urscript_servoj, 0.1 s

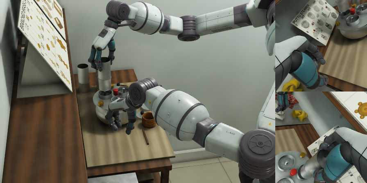R joints 72 26 -44 86 64 -80 -11, 795 -42 298, -1 0 -100, 59 80 -1, 49, tips 21 22 153, 34 92 154, 9 92 154. L joints 54 63 -44 111 65 -61 11, 660 304 205, 0 0 -100, -87 49 0, 33, tips 22 -31 153, 34 -84 155, 9 -84 154. Torso joints 540. Base. Camera 452 1608 1174, 10 -85 -52, -99 -12 1
servoj([1.2638, 0.4451, -0.7672, 1.5085, 1.1199, -1.3911, -0.1885]) # right
rq_move(150) # right
set_thumb([0.021, 0.022, 0.153]) # right
set_index([0.034, 0.092, 0.154]) # right
set_middle([0.009, 0.092, 0.154]) # right
servoj([0.9386, 1.0947, -0.7679, 1.9376, 1.1266, -1.0571, 0.1834]) # left
rq_move(185) # left
set_thumb([0.022, -0.031, 0.153]) # left
set_index([0.034, -0.084, 0.155]) # left
set_middle([0.009, -0.084, 0.154]) # left
set_torso([0.540])
set_base([0.000, 0.000, 0.0000])

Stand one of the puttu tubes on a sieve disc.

servoj([1.2508, 0.4452, -0.7685, 1.5111, 1.1171, -1.3814, -0.1903]) # right
rq_move(181) # right
set_thumb([0.023, 0.044, 0.149]) # right
set_index([0.032, 0.080, 0.153]) # right
set_middle([0.009, 0.081, 0.151]) # right
servoj([0.9383, 1.0958, -0.7674, 1.9391, 1.1261, -1.0567, 0.1842]) # left
set_index([0.034, -0.085, 0.155]) # left
set_middle([0.009, -0.084, 0.155]) # left
set_base([0.000, 0.000, -0.0001])
